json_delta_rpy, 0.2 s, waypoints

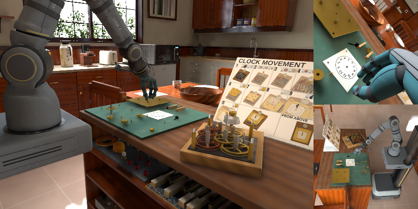R 491 32 112, 5 1 -100, 98 18 5, 14, tips 13 26 104, 20 53 105, 5 53 105. Base. Camera -98 -657 323, 65 71 -26, 74 -67 1

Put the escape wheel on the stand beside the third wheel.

{"arm": {"position": {"x": -28.9, "y": 78.1, "z": -5.3}, "rotation": {"roll": 0.3, "pitch": 0.4, "yaw": 8.5}, "thumb": {"thumb_x": -0.7, "thumb_y": -0.8, "thumb_z": 0.0}, "index": {"index_x": 0.0, "index_y": -0.1, "index_z": 0.0}, "middle": {"middle_x": 0.0, "middle_y": 0.1, "middle_z": 0.0}}, "base": {"forward": 0.1, "left": -0.1, "turn_left": 0.0}}
